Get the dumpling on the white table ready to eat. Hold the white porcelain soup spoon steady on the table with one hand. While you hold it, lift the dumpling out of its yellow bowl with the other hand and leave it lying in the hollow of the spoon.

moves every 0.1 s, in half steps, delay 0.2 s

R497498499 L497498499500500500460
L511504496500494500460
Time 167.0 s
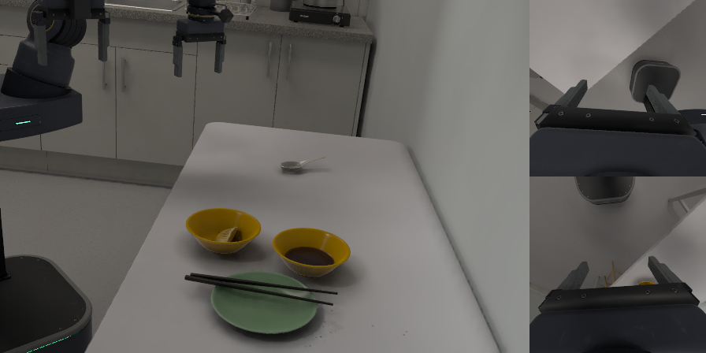C523 R413567534500600500575500566110e336494533 L466586613500600500425500434110e405488642

L533516489500486500460
L558528482501472497500
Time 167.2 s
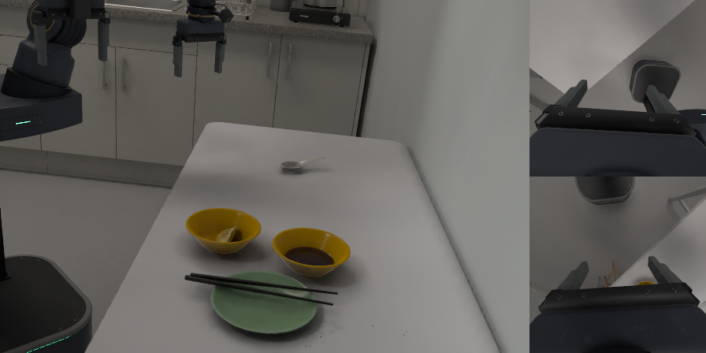C523 R413567534500600500575500566110e336494533 L466586613500600500425500434110e405488642

L581532477502456495461
L593532474502444495500
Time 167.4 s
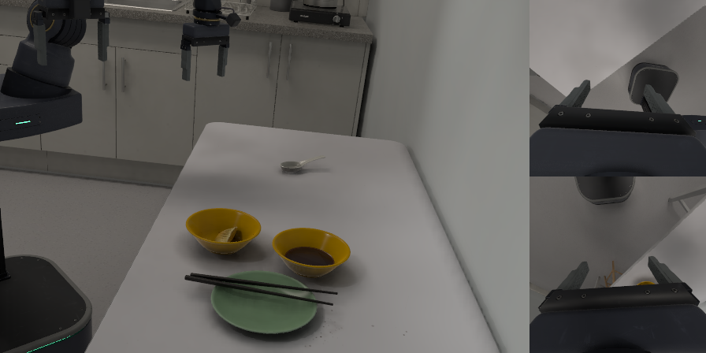C523 R413567534500600500575500566110e336494533 L471589611500600500430500429092e409489641

L598530474502438495500
L599530473501436493500
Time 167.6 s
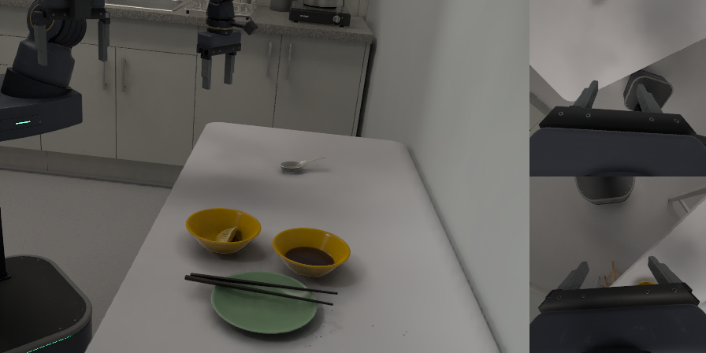C523 R413567534500600500575500566110e336494533 L481593608501600501444502417068e417492637

L597528472499436494500
L599530473499436494500
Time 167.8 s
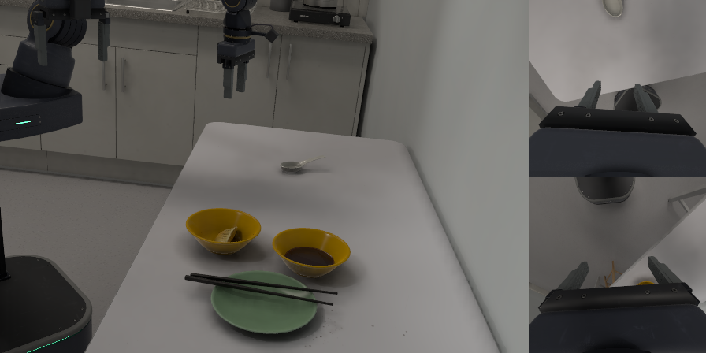C523 R413567534500600500575500566110e336494533 L492596605503600502465503406060e425497632

L601532472498436492500
L595540473498440492500
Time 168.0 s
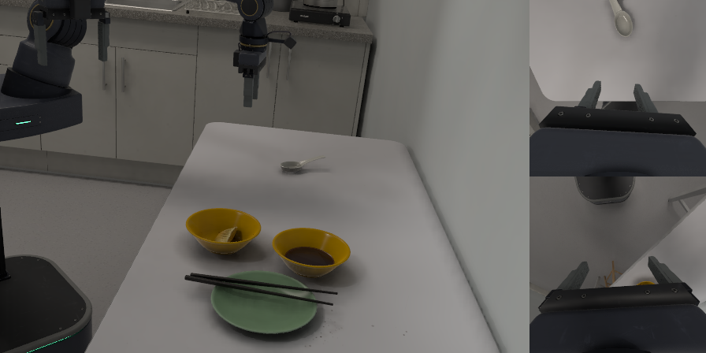C523 R413567534500600500575500566110e336494533 L503600602504600502489503401060e433503626

L590548476499444494500
L574554480499454494500
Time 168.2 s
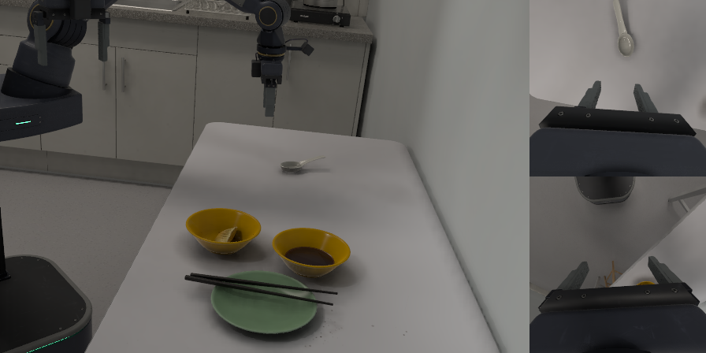C523 R413567534500600500575500566110e336494533 L514604599505600503512502401060e440511620

L552556487499466494500
L530548493500482496500
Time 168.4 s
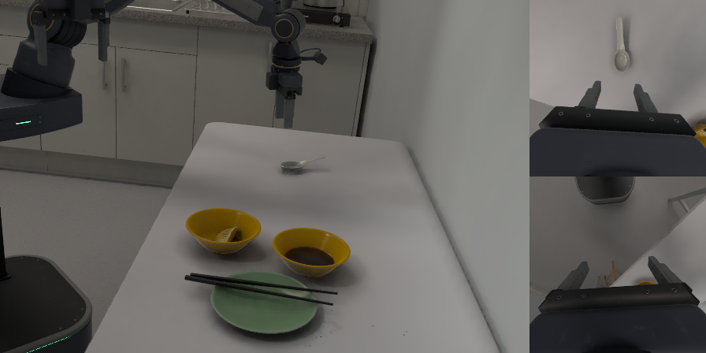C523 R413567534500600500575500566110e336494533 L521608597506600504527502404060e446521615

L513536500499492498500
L503518501499498498500
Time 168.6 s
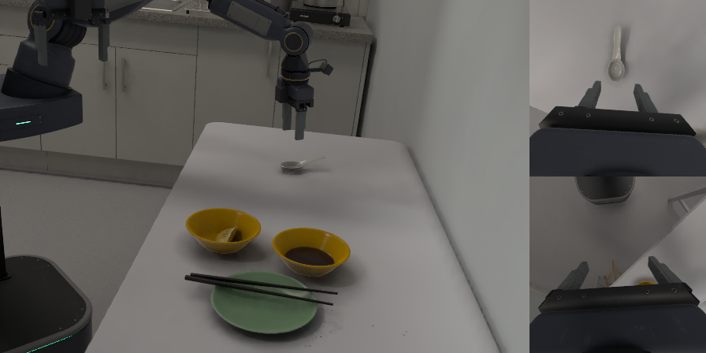C523 R413567534500600500575500566110e336494533 L528616595507600504542501409060e451530612

L498506501
hold
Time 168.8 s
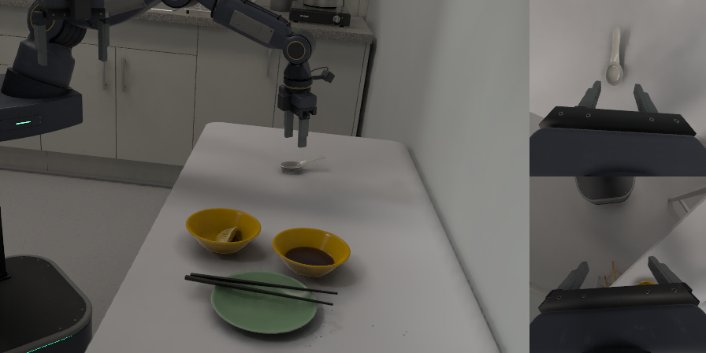C523 R413567534500600500575500566110e336494533 L529619595507600504543501410060e452535611

hold
hold
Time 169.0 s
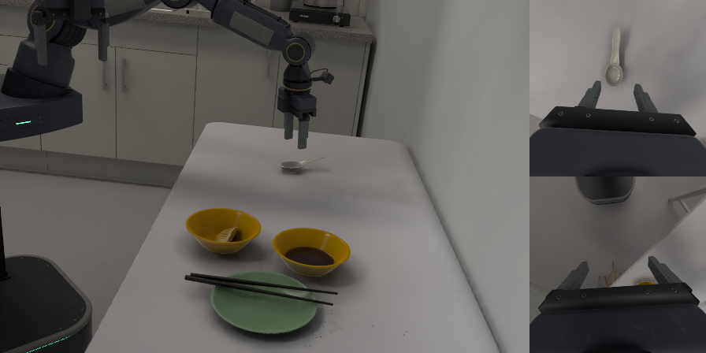C523 R413567534500600500575500566110e336494533 L529620595508600504543501410060e453535611

hold
hold
L496494500
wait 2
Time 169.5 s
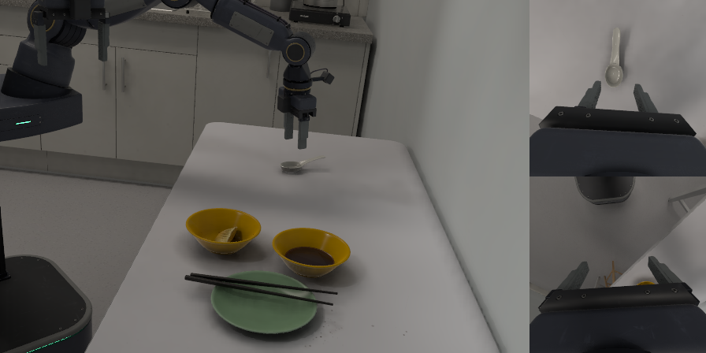C523 R413567534500600500575500566110e336494533 L529620595508600504543501410060e453535611

hold
L496512505
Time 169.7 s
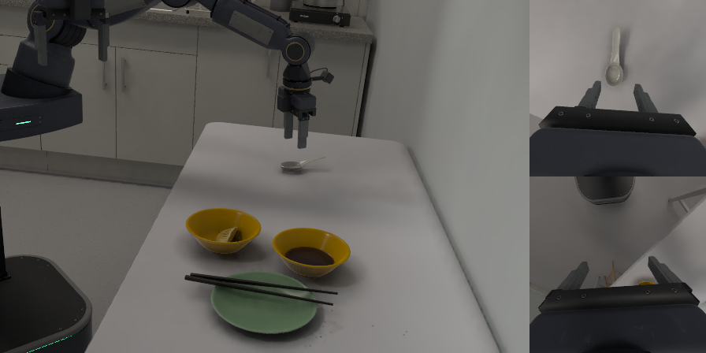C523 R413567534500600500575500566110e336494533 L529619595508600504543500410060e452535611

L496528509500500500497
L495538512
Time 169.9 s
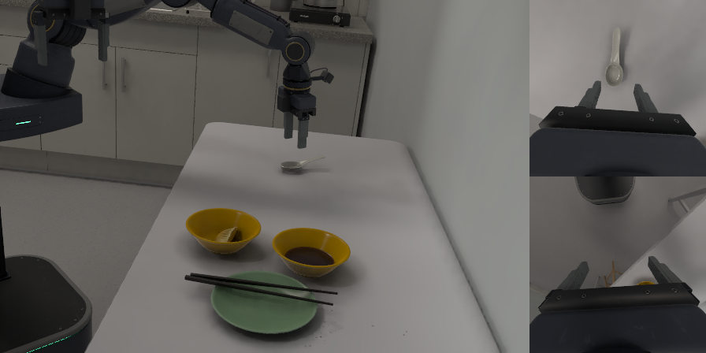C523 R413567534500600500575500566110e336494533 L529619595508600504543501410060e452535611

L496542509
L495542507501498497500
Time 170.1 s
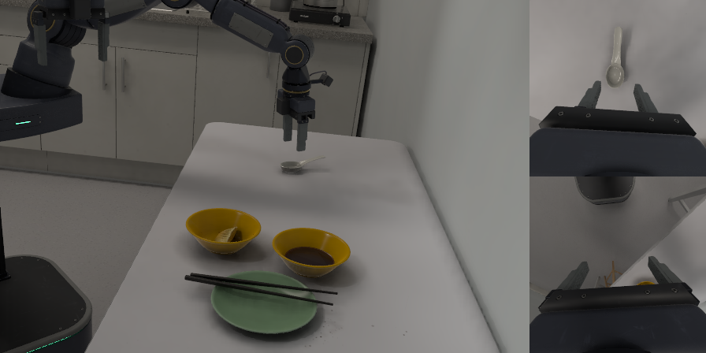C523 R413567534500600500575500566110e336494533 L529623596507600504543501410060e453536611

L497540506501498497497
L498534505
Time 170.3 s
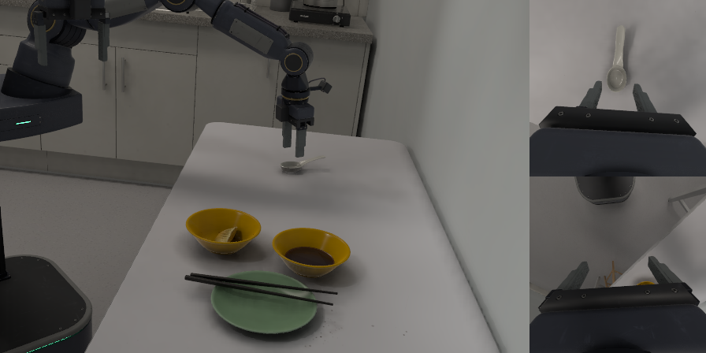C523 R413567534500600500575500566110e336494533 L529627597507600504543501410057e454538612

L499528503
L498518501
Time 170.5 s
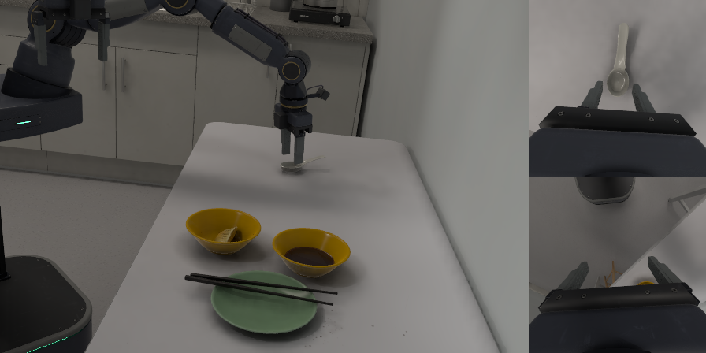C523 R413567534500600500575500566110e336494533 L528632598508600505544501410054e454540611

L497512499
hold
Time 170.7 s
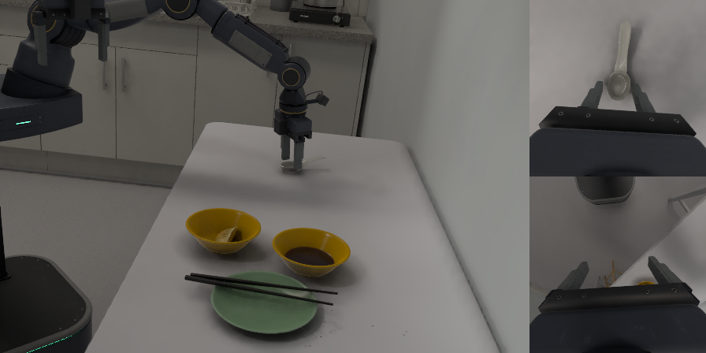C523 R413567534500600500575500566110e336494533 L529635598508600505544501410054e455542611

L498500501500500500497
hold
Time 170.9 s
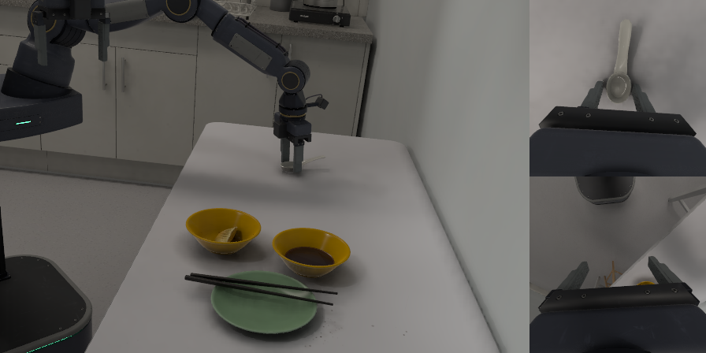C523 R413567534500600500575500566110e336494533 L529637598508600505544501410054e455543611

hold
hold
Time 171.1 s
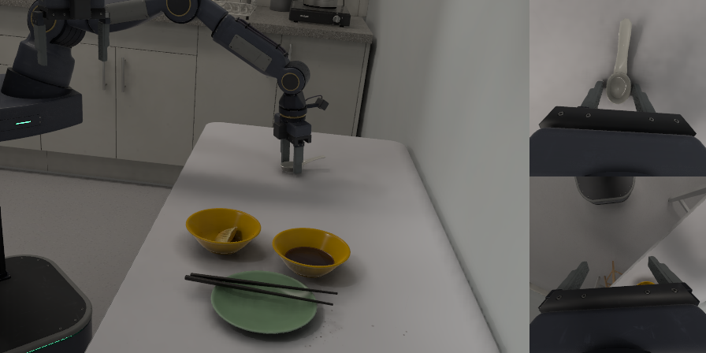C523 R413567534500600500575500566110e336494533 L529637598508600505544501410054e455543611

hold
L497496499500500500497
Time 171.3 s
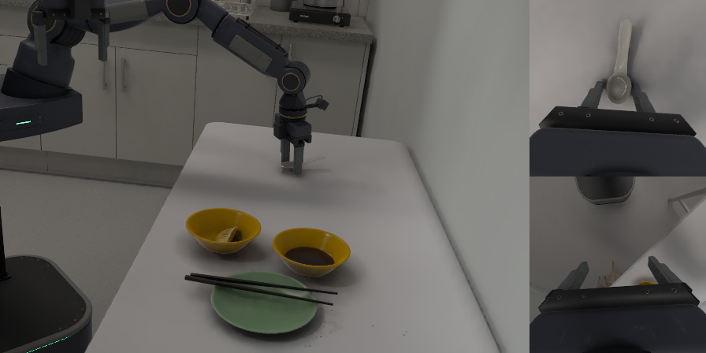C523 R413567534500600500575500566110e336494533 L529637598508600505544501410053e455544611

hold
L497498499500500500497
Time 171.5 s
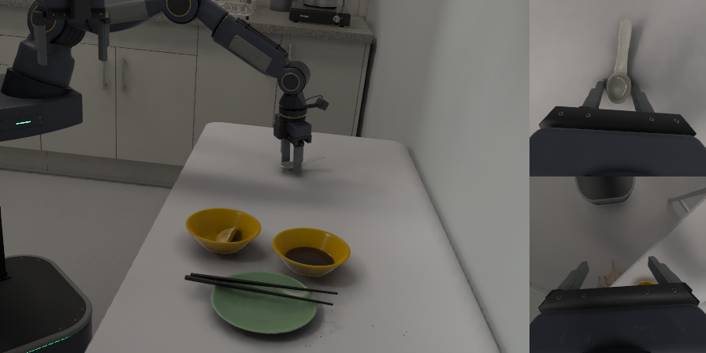C523 R413567534500600500575500566110e336494533 L529637598508600505544501410051e455544611

hold
L496496502500500500497
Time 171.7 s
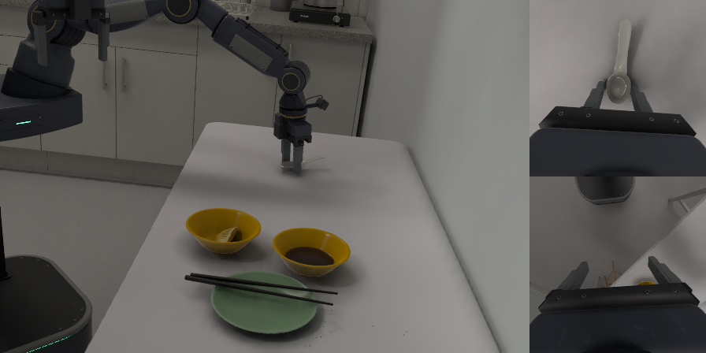C523 R413567534500600500575500566110e336494533 L529637598508600505544501410048e455544611

hold
L498496501500500500497
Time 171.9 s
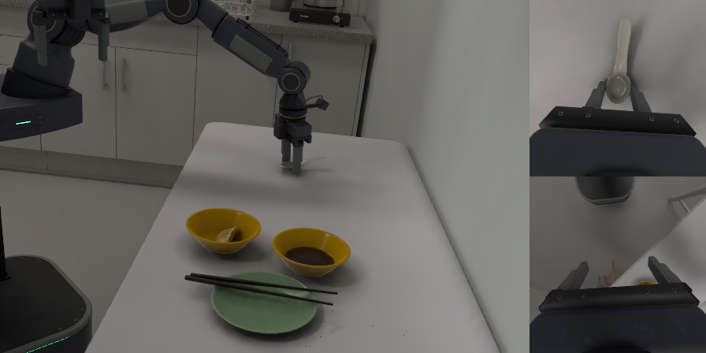C523 R413567534500600500575500566110e336494533 L529637598508600505544501410045e455544611

hold
hold
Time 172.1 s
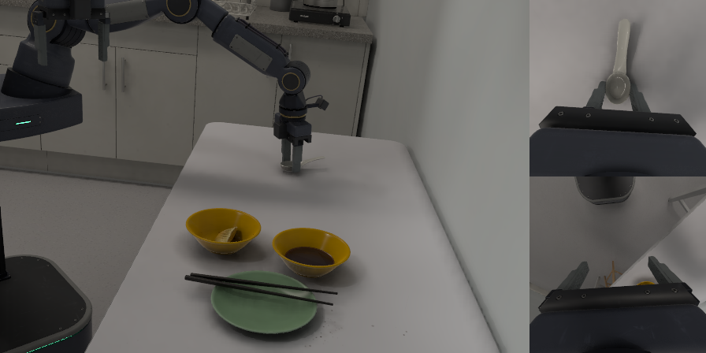C523 R413567534500600500575500566110e336494533 L529637598508600505544501410043e455543611

hold
L491498500499508498500
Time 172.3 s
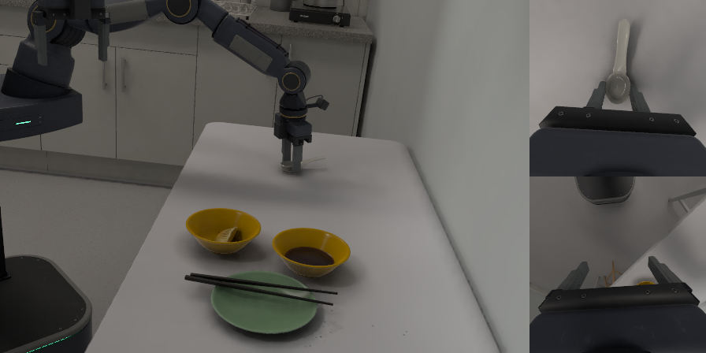C523 R413567534500600500575500566110e336494533 L529637598508600505544501410042e455544611

L484498500499518498500
L475496500500532500500
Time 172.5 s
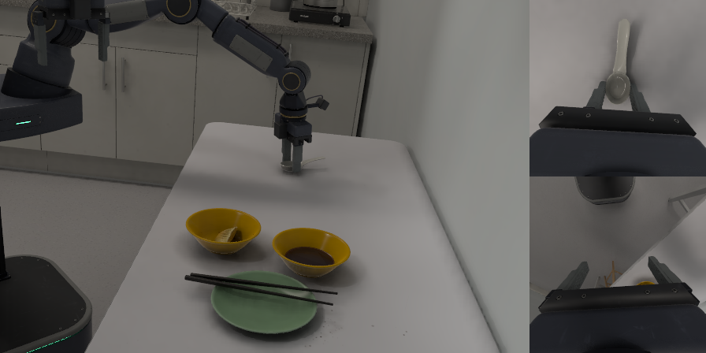C523 R413567534500600500575500566110e336494533 L529637598508600505543501410042e455544611

L471496502500542500500
L467496502500552500500
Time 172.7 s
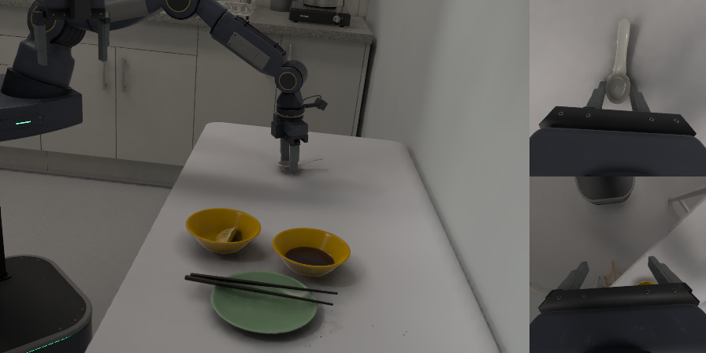C523 R413567534500600500575500566110e336494533 L527637598509600504535500406042e455541612

L463498504500558500500
L463498504498560501500
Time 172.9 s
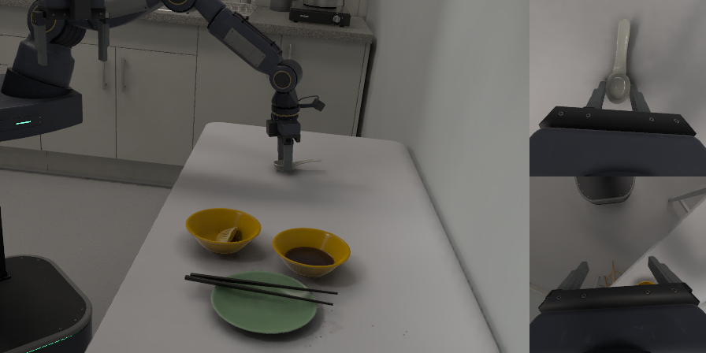C523 R413567534500600500575500566110e336494533 L524637598509600502518500402042e454538614

L465496503498562501500
L467496502500562500500
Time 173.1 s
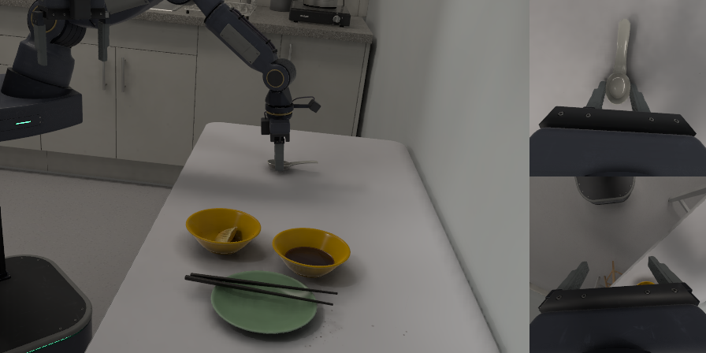C523 R413567534500600500575500566110e336494533 L520637599509600500496500400042e453534616

L469496501500562500500
L471498502500562500500
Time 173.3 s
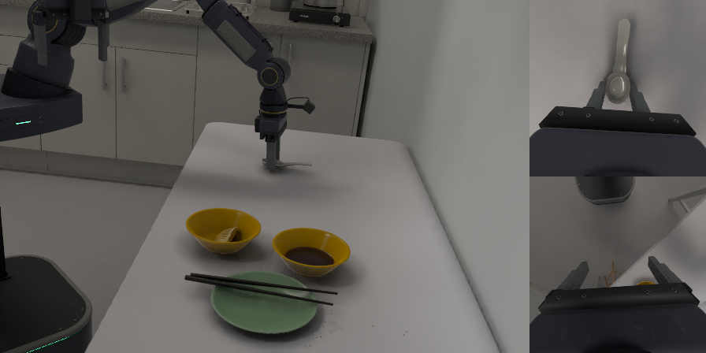C523 R413567534500600500575500566110e336494533 L517637599509600497473500404042e452531620

L473498501500562500500
L473498501500562500500
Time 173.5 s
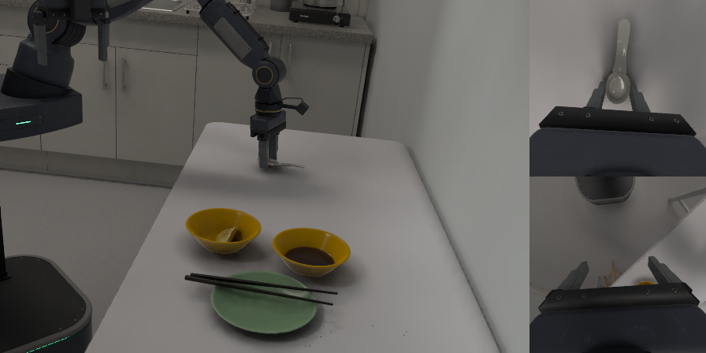C523 R413567534500600500575500566110e336494533 L513637599508600495451500413042e452529623

L476496497500560500500
L477498496500562500500e501504527
